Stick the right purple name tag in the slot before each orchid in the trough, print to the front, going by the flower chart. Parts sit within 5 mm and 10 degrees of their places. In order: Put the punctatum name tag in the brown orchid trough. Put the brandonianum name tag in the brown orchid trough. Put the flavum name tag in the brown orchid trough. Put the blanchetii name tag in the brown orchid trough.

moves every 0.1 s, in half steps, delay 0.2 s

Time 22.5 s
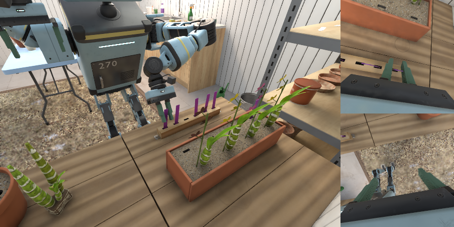C537 R396538382500600499417499445110e321490400 L495602377528580447415494447023e536537454

L500500500500500500497
hold
L500500500500500500497
hold
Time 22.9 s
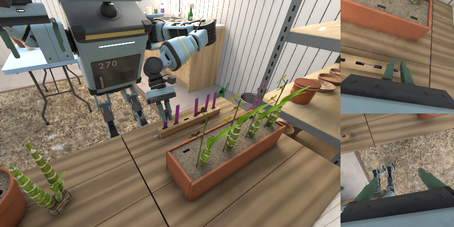C537 R396538382500600499417499445110e321490400 L495602377528580447416494447017e536536454

L500496500500500500497
L502482502500500500497
L504464502500500500497
L506444500e501458512
L512428495e501456514
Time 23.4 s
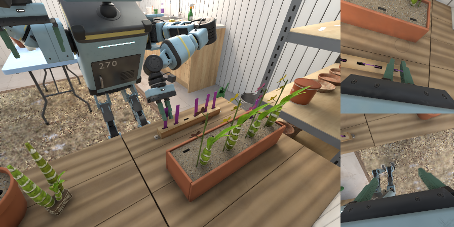C537 R396538382500600499417499445110e321490400 L495598377528580447416494447017e537534455

L531426484502500498497e505460520
L552434473504500496500
L570444463504500496500
L580454461504500494500
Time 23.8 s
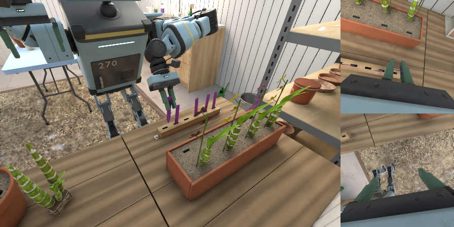C537 R396539382500600499417499445110e321490400 L502583374529580448415496447017e537526458

L590472468
L598482473
L603492481500500498500
L604500489
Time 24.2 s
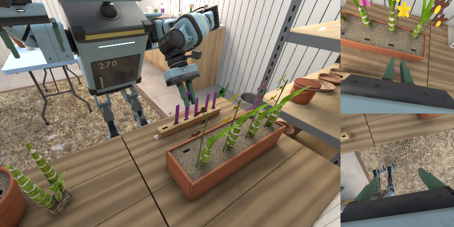C537 R396538382500600499417499445110e321490400 L520576367531580449415499447017e540525462

L600504491
L602504491
L598502492
L590504494
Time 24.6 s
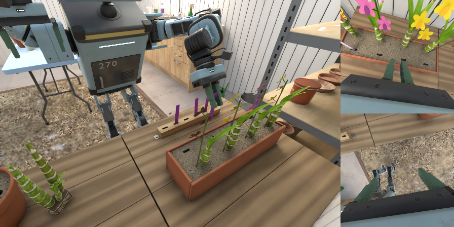C537 R396538382500600499417499445110e321490400 L543576365531580449415500447017e544529467

L570502495
L548502495
L524500496
hold
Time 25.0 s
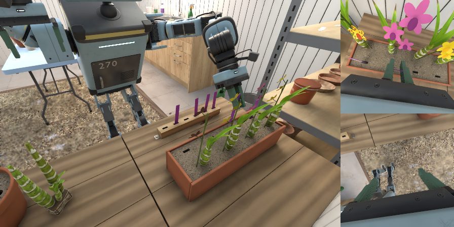C537 R396538382500600499417499445110e321490400 L558577364531580449415499447017e546531469

hold
hold
L500512500
L502522500500498500500e500504500
L502530502e500504498
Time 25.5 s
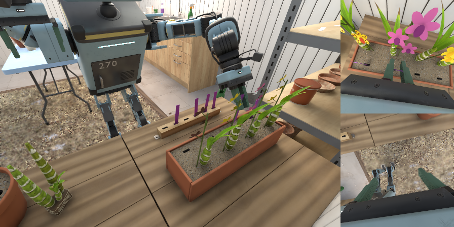C537 R396538382500600499417499445110e321490400 L559577363532580449415500447017e546532468

L500530500
L498540500
L500542500
L500540502
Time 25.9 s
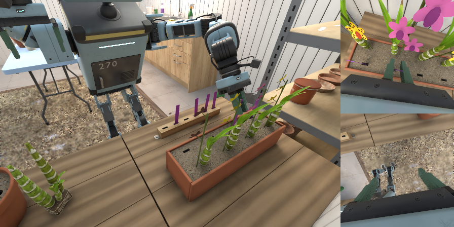C537 R396538382500600499417499445110e321490400 L559583363532580449416499446017e546534468

L500530500
L500516500
hold
hold
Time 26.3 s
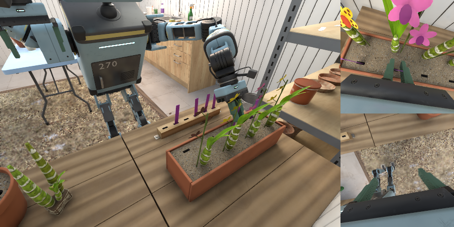C537 R396538382500600499417499445110e321490400 L559591363532580449416500446017e546537468

L500500500500500500515
hold
hold
hold
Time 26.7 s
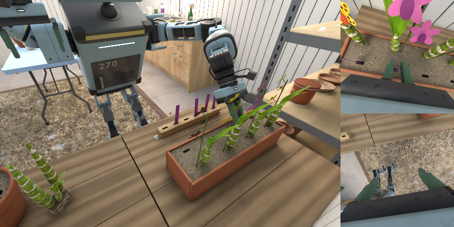C537 R396538382500600499417499445110e321490400 L559591363532580449416500446032e546537468

hold
hold
L491492515
L480484533
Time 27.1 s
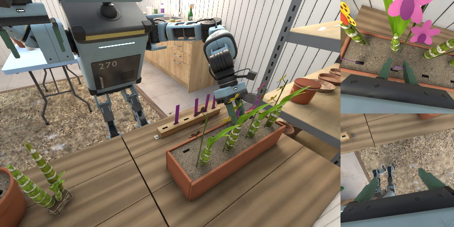C537 R396538382500600499417499445110e321490400 L559591363532580449416500446032e546537468

L470474556
L461468575
L466474592
L479484604502500500500
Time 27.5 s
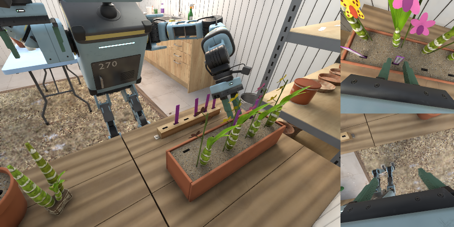C537 R396538382500600499417499445110e321490400 L554587372532580449416500446032e550533478

L491496609504500498500e524494597
L497502610504502496500e518498597
L501504608e512506597
L503506602504500498500
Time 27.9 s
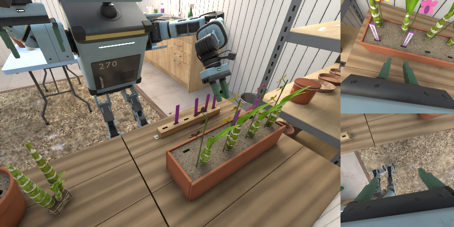C537 R396538382500600499417499445110e321490400 L550584394533580450416502446032e555532498

L501504580
L502504554
L502502528
L501502510502500500500
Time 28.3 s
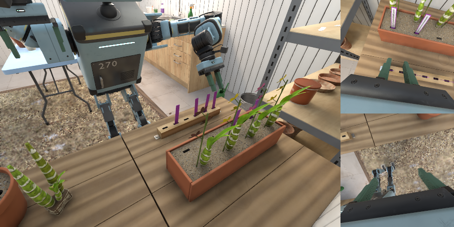C537 R396538382500600499417499445110e321490400 L550585413535580450415504447032e556535514

hold
hold
L506518494
L509536487
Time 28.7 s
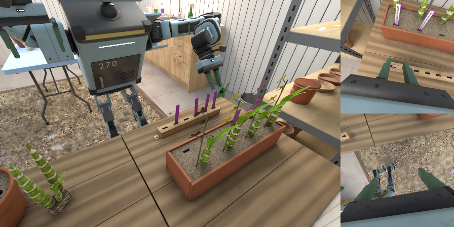C537 R396538382500600499417499445110e321490400 L550585416535580451415504447032e556535515

L511554487500502498500
L509562489500502498497
L506558496e501514488
L502546500500500500497
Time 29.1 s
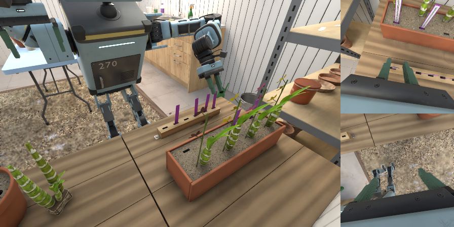C537 R396538382500600499417499445110e321490400 L552594413535580451415505448032e557539512

L502524500500500500497
L500508500500500500497
L500500500500500500497
L500500500500500500497
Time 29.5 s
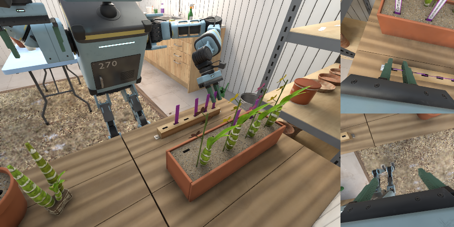C537 R396538382500600499417499445110e321490400 L553602413535580451415505448026e557540511

L500500500500500500497
L500498500500500500497
L500498500500500500497
L500500500500500500497
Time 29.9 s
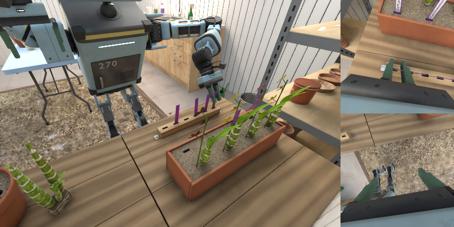C537 R396538382500600499417499445110e321490400 L553602413535580451415505448020e557540511

L500500500500500500497
L500498500
L500482500500500500497
L498464498500500500497
L498442494
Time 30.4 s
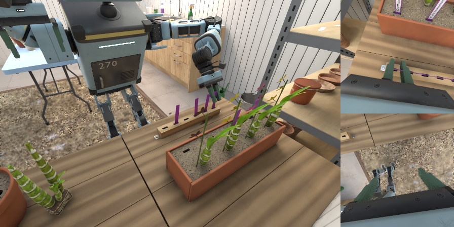C537 R396538382500600499417499445110e321490400 L553601413535580451415505448017e557540511

L499428486500500500497
L500426464498500502500
L500432440498498504500e495462452
L501444420498498506500e491464430
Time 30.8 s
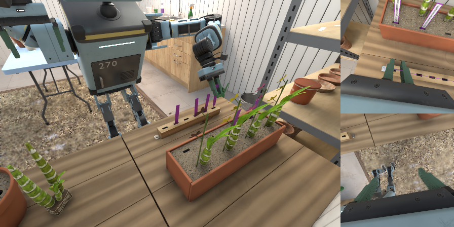C537 R396538382500600499417499445110e321490400 L552588411535580451415505448017e556535510

L498456408498500504500e486470417
L488472403498500504500
L479482401
L470492404
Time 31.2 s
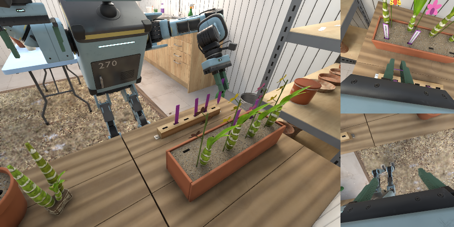C537 R396538382500600499417499445110e321490400 L552577393532581450415501447017e554528493

L464500404
L462504404
L462504404
L462504408
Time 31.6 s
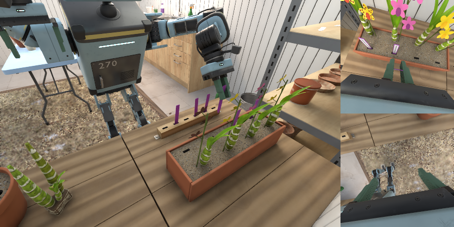C537 R396538382499600499417499445110e321490400 L545576372531581450415500447017e546528472

L464502416e445500421
L474502434498500498500e454502441
L483500455
L493500478
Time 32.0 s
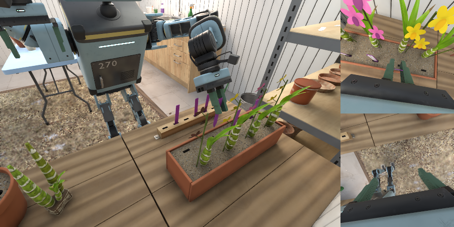C537 R396539382499600499417499445110e321490400 L537577353531581450415500447017e535529455

L498502494
hold
hold
L500506500
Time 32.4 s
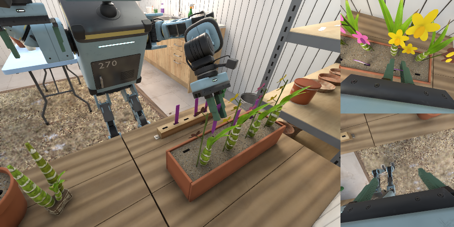C537 R396538382500600499417499445110e321489400 L536577349532580450415500447017e533529452

L500512500
L500516500
L500516500
L500524500
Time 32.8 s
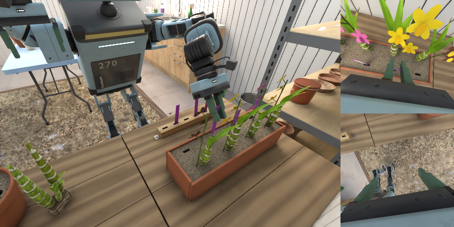C537 R396538382500600499417499445110e321489400 L536578349532580449415500447017e534530452

L500532500
L500540500
L500542500
L498538500
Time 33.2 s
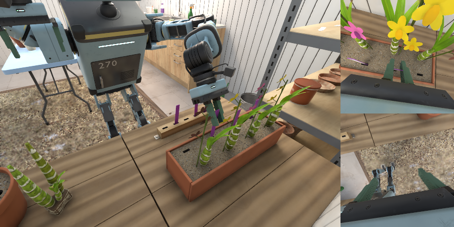C537 R396538382500600499417499445110e321489400 L536584349532580449415500447017e534533452

L498530500
L500516500
L500506500
hold
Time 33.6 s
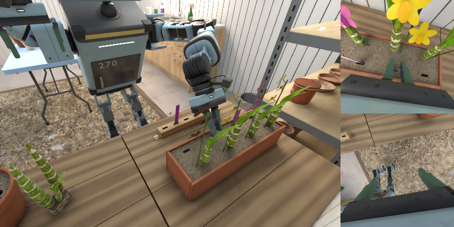C537 R396538382500600499417499445110e321489400 L536591349532580449415500447017e534536451

hold
L500504500500500502515
hold
L500502500500500500500
hold
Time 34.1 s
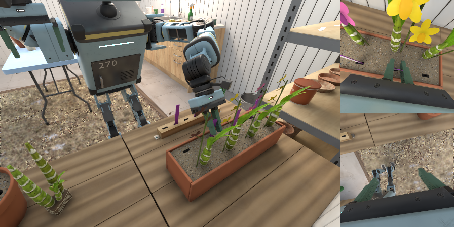C537 R396538382500600499417499445110e321489400 L536592349531580449415500447030e534537452

hold
hold
L493492514
L482484533
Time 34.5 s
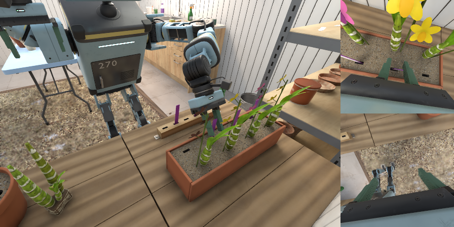C537 R396538382500600499417499445110e321489400 L536592349532580449415500447032e534537452

L470472556
L461468575
L466472590502500500500
L477484602502500498500e536470566
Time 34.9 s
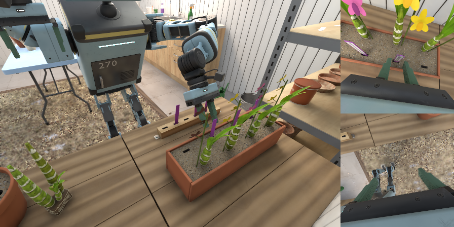C537 R396538382500600499417499445110e321489400 L530587360532580449415500447032e540532459

L489494609502500498500
L497502610504500498500
L501504608504500498500
L501504600504500496500
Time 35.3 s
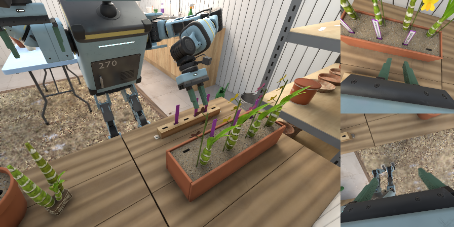C537 R396538382500600499417499445110e321490400 L526585383533580450415502447032e548527475

L501502578
L500504554
L500502528
hold
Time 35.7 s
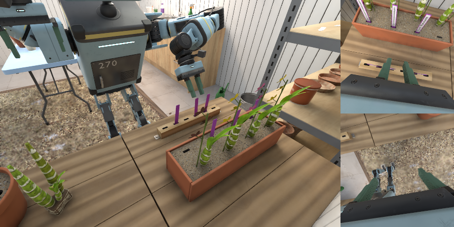C537 R396538382500600499417499445110e321490400 L526585400535580451415504447032e552528488

hold
hold
L506518494e497502492
L509536489
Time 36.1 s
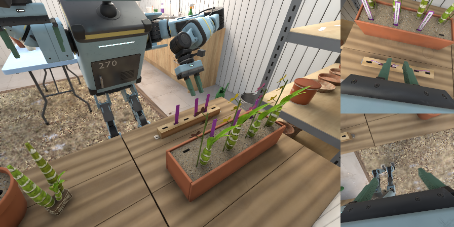C537 R396538382500600499417499445110e321489400 L526585401535580451415505447032e553528488

L511554487
L511562489500500500497
L506558496
L502544500500500500497
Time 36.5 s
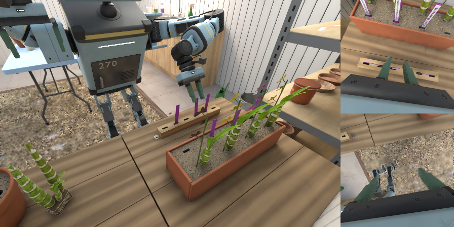C537 R396538382500600499417499445110e321490400 L529596398535580451415505447029e553532486

L500526500
L500510500500500500497
hold
L500500500500500500497
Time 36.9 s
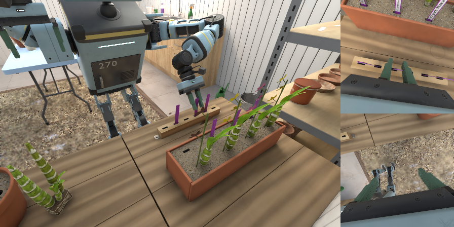C537 R396538382500600499417499445110e321490400 L529602398535580451415505447023e553536485

hold
L500500500500500500497
hold
L500500500500500500497
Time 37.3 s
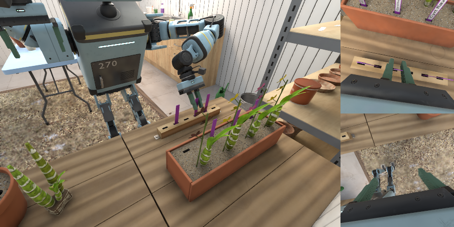C537 R396538382500600499417499445110e321490400 L529602398535580451415505447018e553536485

hold
L500496500500500500497
L500482500500500500497
L500464498500500500497
L498444494e494464502
L497428486
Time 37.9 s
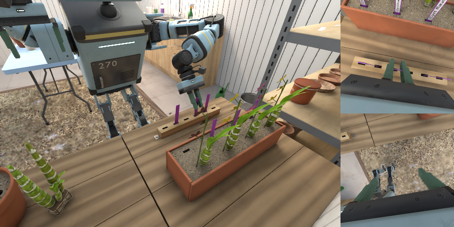C537 R396538382500600499417499445110e321490400 L529599398535580451415505447017e553534485

L500424464498500502500
L502432442498500504497
L501446422498500504500
L496458408498500504500
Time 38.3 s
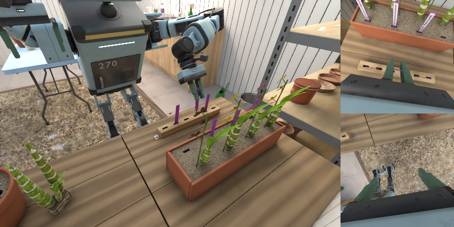C537 R396538382500600499417499445110e321490400 L529585393534580451415503447017e550526482

L488472403498500504500
L479482401
L470494404498500500500e448498417
L464500404
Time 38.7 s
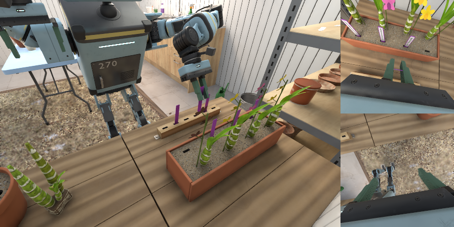C537 R396538382499600499417499445110e321490400 L527576373531581450415500447017e543525467

L462502404
L460506404
L462506408
L466504416
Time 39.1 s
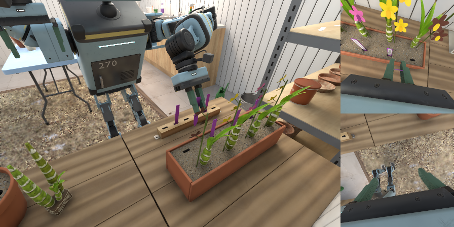C537 R396538382499600499417499445110e321489400 L519576353531581450415500447017e529527449

L474502436
L481502455
L492500476
hold
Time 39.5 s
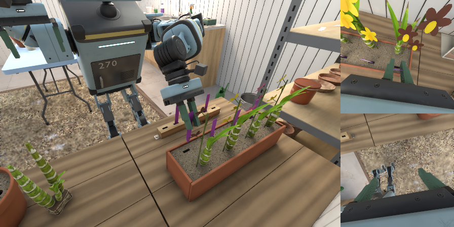C537 R396538382500600499417499445110e321489400 L513577337531581450415500447017e516531438

hold
L500502500
L500504500
L500512500498500500500
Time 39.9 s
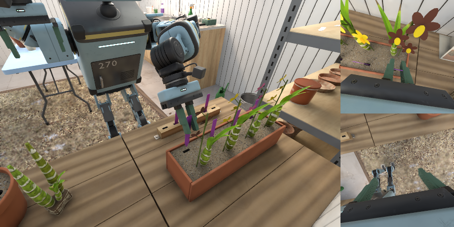C537 R396538382500600499417499445110e321490400 L512577335531581450415500447017e515531437

L500520502
L500528502
L500532500
L500538500
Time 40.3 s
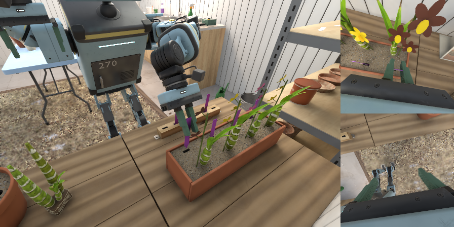C537 R396538382500600499417499445110e321490400 L512580335531580449415499447017e516533437

L500542500
L500540500
L500530500
L500518500
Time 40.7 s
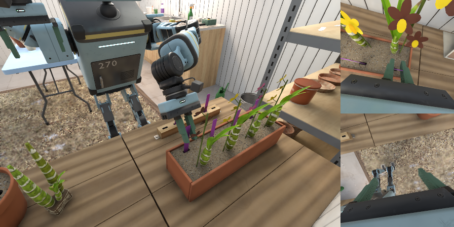C537 R396538382500600499417499445110e321490400 L512588335531580449415499447017e516537437

hold
hold
L500500500500500500515
hold
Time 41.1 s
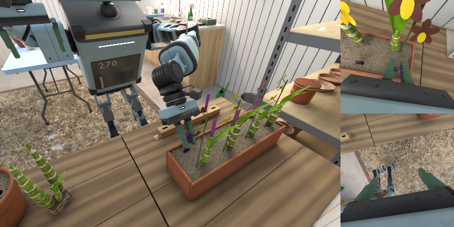C537 R396538382500600499417499445110e321490400 L512591335531580449415499447017e516538437

hold
hold
hold
hold
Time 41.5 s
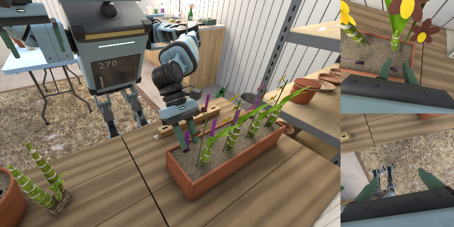C537 R396538382500600499417499445110e321490400 L512591335531580449415499447032e516538437

L491492515
L482484531500500500540
L469472552500500500540
L458466567500500500540
L453458575500500500540
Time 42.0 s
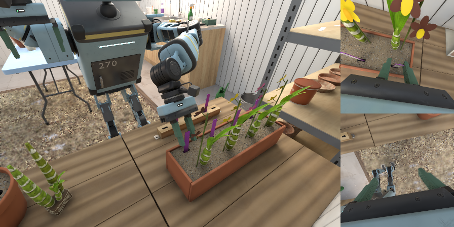C537 R396538382500600499417499445110e321490400 L510589339531580449415499447045e520534440

L449456580502500502540e524450532
L451456577502500502529e516450529
L455460573
L464468557
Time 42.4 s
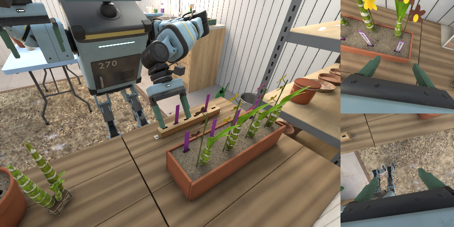C537 R396539382500600499417499445110e321490400 L499580356531580449415499447103e526524447

L475478540
L489490519
L496496506
hold
